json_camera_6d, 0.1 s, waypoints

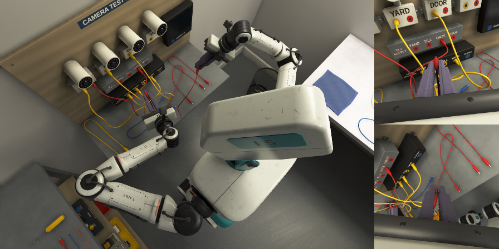R 55 -272 941, -55 24 80, 82 29 49, 10. L -177 -123 913, -45 -67 59, 88 -42 20, 10. Base. Camera 1038, 4 -34 -94
{"right": {"position": [0.055, -0.272, 0.941], "rotation": [0.113, -0.926, 0.361, 0.825, 0.290, 0.486], "gripper": 0.010}, "left": {"position": [-0.177, -0.123, 0.913], "rotation": [-0.117, -0.612, -0.782, 0.884, -0.423, 0.199], "gripper": 0.010}, "base": [0.000, 0.000, 0.000]}

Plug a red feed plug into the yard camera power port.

{"right": {"position": [0.036, -0.267, 0.927], "rotation": [0.017, -0.938, 0.346, 0.797, 0.222, 0.562], "gripper": 0.000}, "left": {"position": [-0.198, -0.149, 0.925], "rotation": [-0.179, -0.574, -0.799, 0.762, -0.594, 0.256], "gripper": 0.000}, "base": [0.000, 0.000, 0.000]}
